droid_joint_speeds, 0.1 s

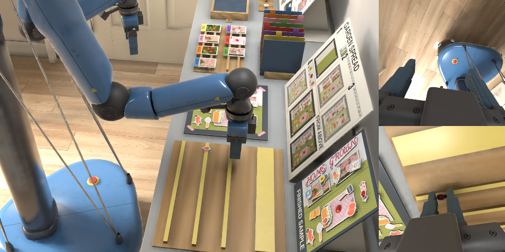R joints 14 12 95 0 -107 6, 494 -321 47, 0 -1 -100, -35 -94 1, 20. L joints 19 -19 125 0 -107 -19, 301 290 36, 0 0 -100, 0 -100 0, 94. Torso joints 650. Base. Camera 168 -1175 953, 17 72 -67, 97 -23 0

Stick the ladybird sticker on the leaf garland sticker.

[-0.44, 0.29, -0.38, 0.00, 0.09, 0.44, 0.88, 0.00, -0.01, 0.01, 0.00, 0.00, 0.00, 0.00, 0.000, 0.000, 0.000, 0.00]
